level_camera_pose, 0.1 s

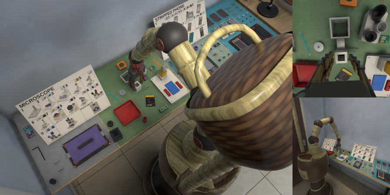R -22 1231 729, 0 100 0, 75 0 66, 56. Base. Camera 2092, 3 89 46, 100 -3 0
R494808432500600500575500566056 B500500500

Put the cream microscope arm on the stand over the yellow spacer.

R494811432500600500575500566056
